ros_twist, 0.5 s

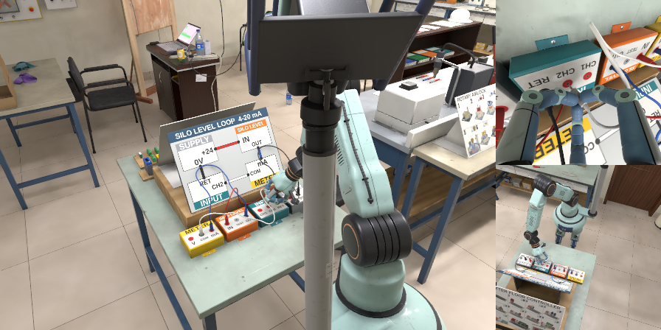R 491 -52 78, 39 41 -83, 48 68 56, 7, tips 0 -9 131, 12 4 134, -12 5 133. Base. Camera -372 534 907, 73 -42 -54, -52 -86 -2

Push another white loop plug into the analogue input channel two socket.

twist: {linear: {x: 0.005, y: 0.000, z: -0.013}, angular: {x: -0.01, y: 0.01, z: 0.00}}
gripper: {position: 0.000}
thumb: {thumb_x: 0.000, thumb_y: 0.000, thumb_z: 0.000}
index: {index_x: 0.000, index_y: 0.000, index_z: 0.000}
middle: {middle_x: 0.000, middle_y: 0.000, middle_z: 0.000}
cmd_vel: {linear: {x: 0.000, y: 0.000}, angular: {z: 0.000}}
